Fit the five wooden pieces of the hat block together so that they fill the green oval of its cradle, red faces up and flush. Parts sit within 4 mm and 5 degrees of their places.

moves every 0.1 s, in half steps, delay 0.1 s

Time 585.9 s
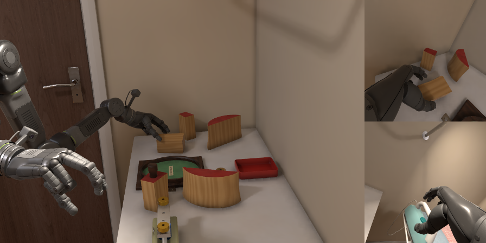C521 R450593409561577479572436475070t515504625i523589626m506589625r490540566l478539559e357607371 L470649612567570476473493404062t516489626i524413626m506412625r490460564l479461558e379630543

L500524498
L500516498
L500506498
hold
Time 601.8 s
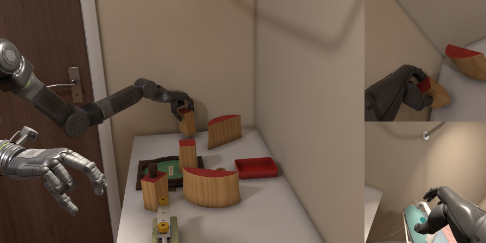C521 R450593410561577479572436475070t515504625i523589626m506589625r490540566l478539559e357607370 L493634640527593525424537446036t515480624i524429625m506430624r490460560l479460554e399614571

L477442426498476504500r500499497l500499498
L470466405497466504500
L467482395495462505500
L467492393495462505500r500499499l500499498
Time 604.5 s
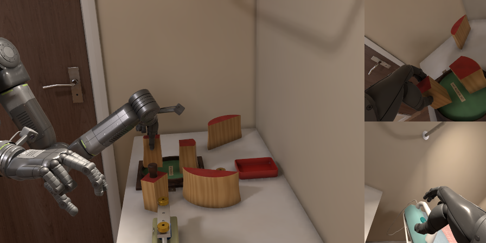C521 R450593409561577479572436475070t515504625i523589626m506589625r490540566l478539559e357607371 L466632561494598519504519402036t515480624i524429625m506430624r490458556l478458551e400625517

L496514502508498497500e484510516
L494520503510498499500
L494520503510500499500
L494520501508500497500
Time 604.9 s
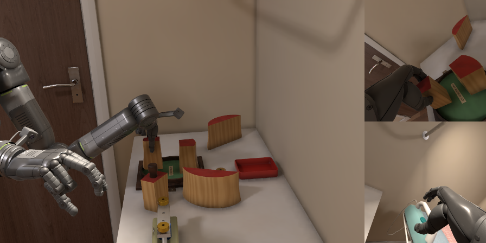C521 R450593409561577479572436475070t515504625i523589626m506589625r490540566l478539559e357607371 L465635562495597524505524403036t515480624i524429625m506430624r490458556l478458551e396627519

L494518501506498497500
L494514501t505458483m500517494r500499500
L494514501
L496510500
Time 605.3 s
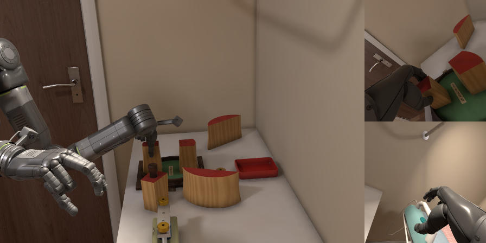C521 R450593409561577479572436475070t515504625i523589626m506589625r490540566l478539559e357607371 L464639562496596527506528404036t515480624i524429625m506430625r490457556l478458551e394628519

hold
L496504500
hold
hold
L500498500500500500500
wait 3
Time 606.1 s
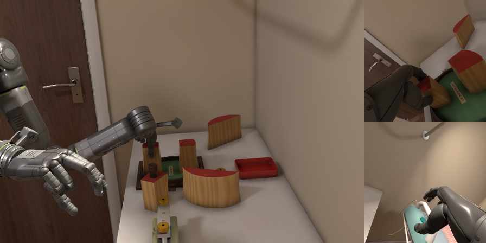C521 R450593409561577479572436475070t515504625i523589626m506589625r490540566l478539559e357607371 L464639562496596528506528404036t515480624i524429625m507429625r490457556l478458551e393628519

L498500500t503473493i498513497m499511497
L496502500t500495500i500502500m500502500
L496504500498500502500t500501500i500499500m500499500
Lt500501500i500499500m500499500
Lt500501500i500498500m500498500
Lt500502500i500498500m500498500
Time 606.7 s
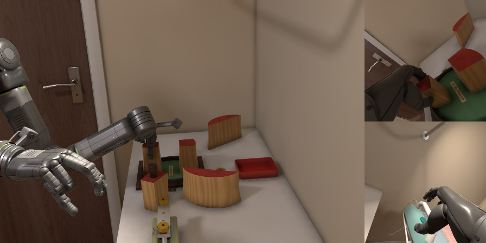C521 R450593409561577479572436475070t515504625i523589626m506589625r490540566l478539559e357607371 L464640562495596527506527404040t515482624i525427625m507427625r490457556l478458551e393628519

Lt500507499i500493500m500493500r500501502l500501502
Lt500508499i499491500m500491500r500501504l500501503
Lt500505500i499494500m500493500r500503505l501502506
Lt500501500r500501506l500501503
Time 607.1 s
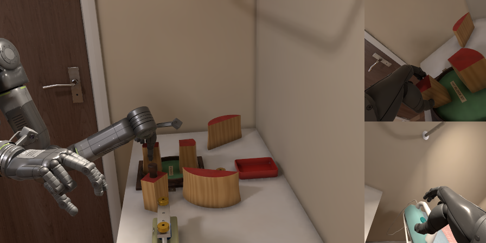C521 R450593409561577479572436475070t515504625i523589626m506589625r490540566l478539559e357607371 L464640562495596527506527404056t515490624i524418625m507419625r490459560l478460554e393628519

Lr500500504
Lt500499500r500499503l500500502
L500492500r500500502
L498484500
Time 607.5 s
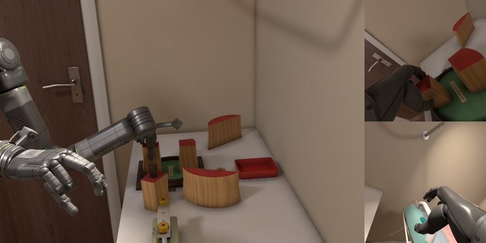C521 R450593409561577479572436475070t515504625i523589626m506589625r490540566l478539559e357607371 L464640562495596527506527404056t515489624i524418625m507418625r490459564l478460557e393628519

L498472500r500501501l500500502
L500454500r500501501
L500438500l501500501
L500434500
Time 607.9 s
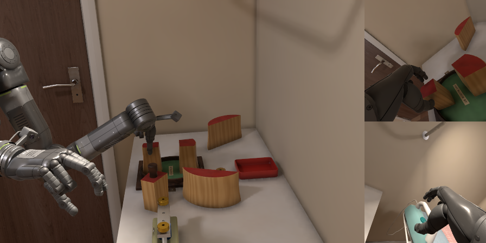C521 R450593409561577479572436475070t515504625i523589626m506589625r490540566l478539559e357607371 L464633562495596527506527404056t515489624i524418625m507418625r490460566l478460559e395627519

L500442500l501501501
L500454500
L498468500
L498482500
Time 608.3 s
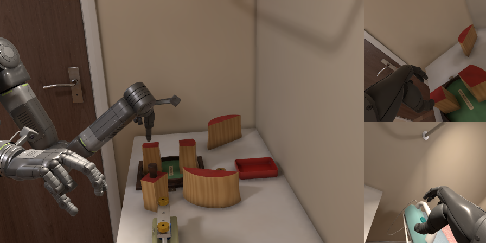C521 R450593409561577479572436475070t515504625i523589626m506589625r490540566l478539559e357607371 L464621562495596527506527404056t515489624i524418625m507418625r490460566l479461560e402624519

hold
hold
hold
B505505505
B515514515
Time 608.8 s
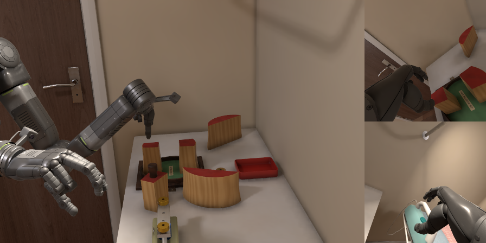C521 R450593409561577479572436475070t515504625i523589626m506589625r490540566l478539559e357607371 L464620562495596527506527404056t515489624i524418625m507418625r490460566l479461560e402624519

L504502503500500500500 B527525527
B535534535
B537537537
B534534534
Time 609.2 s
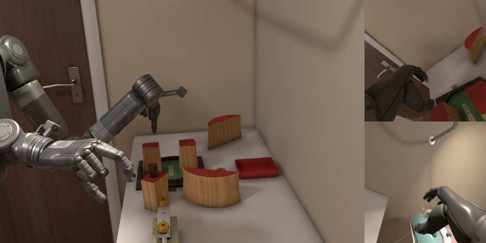C521 R470594425562577484574436481070t515504625i523589626m506589625r490540566l478539559e385607381 L471620579493596527514528405056t515489624i524418625m507418625r490460566l479461560e415624533

B526525527
B515514516
hold
hold
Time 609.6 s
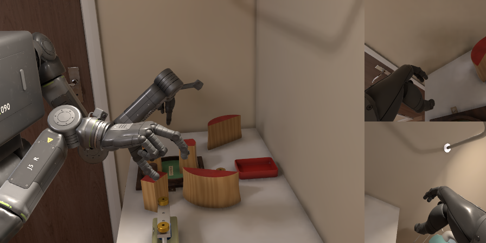C521 R486594441563577488576436486070t515504625i523589626m506589625r490540566l478539559e399607387 L477621594491596526520527406056t515489624i524418625m507418625r490460566l479461560e421624541

hold
hold
hold
hold
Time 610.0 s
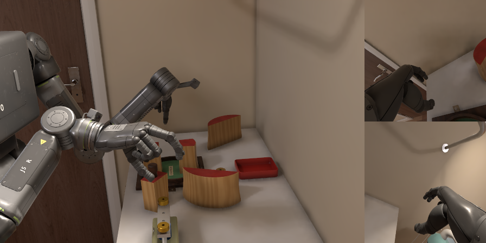C521 R484593439563577488575436486070t515504625i523589626m506589625r490540566l478539559e399607387 L475620592492596526520528406056t515489624i524418625m507418625r490460566l479461560e421624541

hold
hold
hold
L502498502500506500500t500505500i500494500m499495500
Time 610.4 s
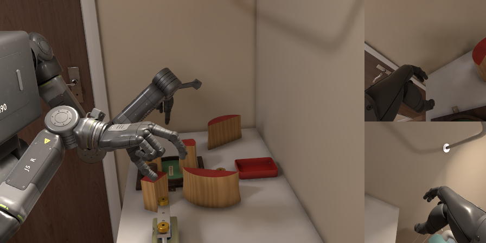C521 R485593439563577488575436486070t515504625i523589626m506589625r490540566l478539559e399607387 L476620593491596526520527406056t515489624i524418625m507418625r490460566l479461560e421624541

L509498507498516502500
L518498512497530504500
L526498517497540504500i500499500m500498500
L531498520497548504500
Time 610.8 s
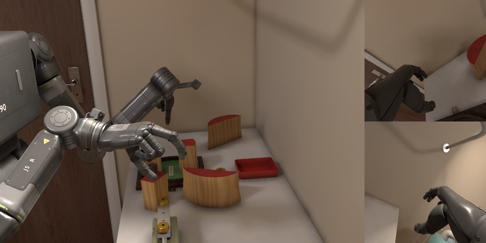C521 R485593439563577488575436486070t515504625i523589626m506589625r490540566l478539559e399607387 L479620594493596526505526404065t515493624i524412625m506413625r490460566l479461560e419625544

L533498522497554504500
L535498522497556504500
L535498522497554504500e484504548
L535498522498554504500e477502573
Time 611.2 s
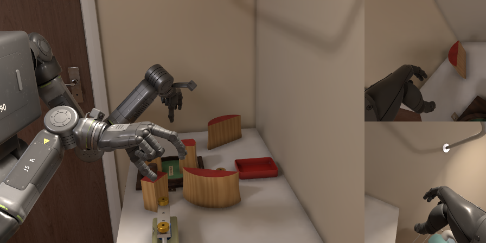C521 R485593439563577488575436486070t515504625i523589626m506589625r490540566l478539559e399607387 L485620598499597525471523407066t515494624i524413625m506412625r490460566l479461560e417626549

L533498524500556504500e475498580
L533500522500556504500e480496567
L535498522500556504500e485492556
L535498520500554504500e486488554
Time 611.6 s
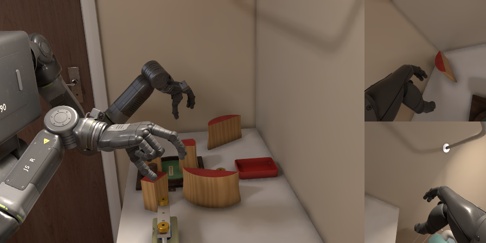C521 R485593440563577488575436486070t515504625i523589626m506589625r490540566l478539559e399607387 L494621604505597524432521430066t515494624i524413625m506412625r490460566l479461560e413625567

L533498522502554502500e489486556
L533500522502556502500
L535498522504556503500
L535498522506554503500
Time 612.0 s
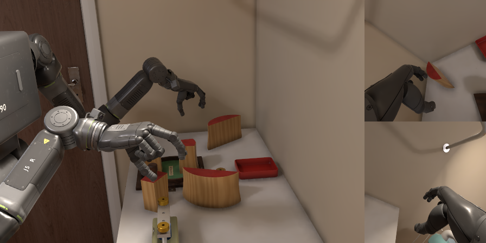C521 R485593440563577488575436486070t515504625i523589626m506589625r490540566l478539559e399608387 L501621608511597522411520459066t515494624i524413625m506412625r490460566l479461560e411623576

L535500522506554503500
L535500522506554503500
L535498522506554503500
L535500522508556501500
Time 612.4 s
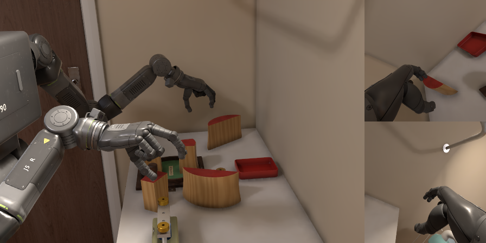C521 R485593440563577488575436486070t515504625i523589626m506589625r490540566l478539559e399608387 L510621613518596521402517504066t515494624i524413625m506412625r490460566l479461560e413613591

L535500520510556501500
L535502520510554503500
L535504520510554503500
L533510522512554501500
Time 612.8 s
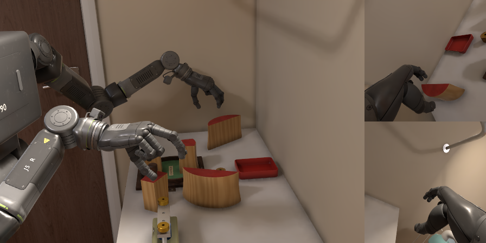C521 R485593440563577488575436486070t515504625i523589626m506589625r490540566l478539559e399607387 L518621618524595519411514543066t515494624i524413625m506412625r490460566l479461560e419603599

L533514522514552500500
L530520518512548501500
L526524515512540501500
L515530508508528501500
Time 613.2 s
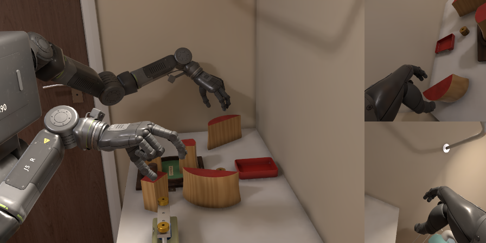C521 R485593440563577488575436486070t515504625i523589626m506589625r490540566l478539559e399607387 L525625622529594518430509571066t515494624i524413625m506412625r490460566l479461560e428594600

L507530505506516499500
L500520500
L498508500
hold
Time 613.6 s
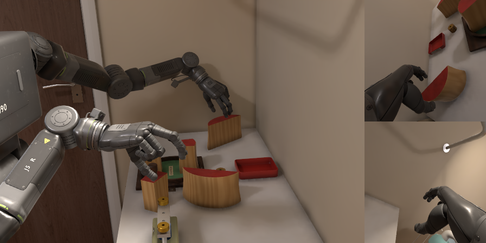C521 R485593440563577488575436486070t515504625i523589626m506589625r490540566l478539559e399607387 L527631624532593517440505580066t515494624i524413625m506412625r490460566l479461560e434589599

L498498498
hold
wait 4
L500494496
hold
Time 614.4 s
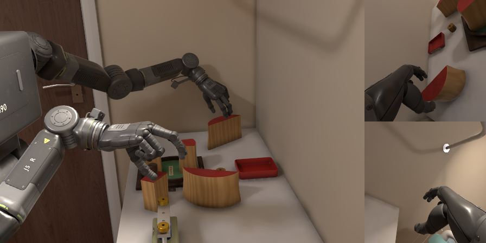C521 R485593440563577488575436486070t515504625i523589626m506589625r490540566l478539559e399607387 L527631624532593518440505580066t515494624i524413625m506412625r490460566l479461560e434589599

hold
hold
L498506498t500499500i500501500m500501500
L498516498
L498526498
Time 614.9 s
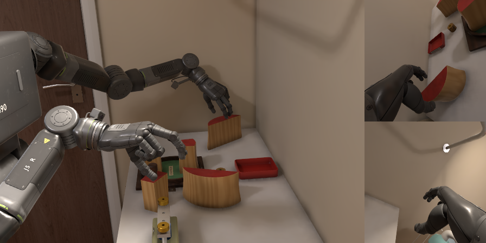C521 R485593440563577488575436486070t515504625i523589626m506589625r490540566l478539559e399607387 L527633623532593518440505580065t515493624i524413625m506413625r490460566l479461560e434590598

L498530498
L498530498
L498526498
L500514498500500500500
